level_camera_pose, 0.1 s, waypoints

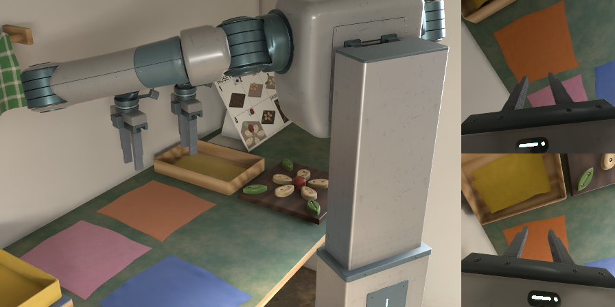R -148 724 1586, 0 100 0, 50 0 -87, 51. L -303 713 1465, 0 100 0, 64 0 -77, 51. Base. Camera 890, -1 43 90, 100 2 0
R463681647500600500550500413051 L424678616500600500564500423051 B500500500

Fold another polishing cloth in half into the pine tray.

R458679646500600500567500426051 L423678608500600500576500435051
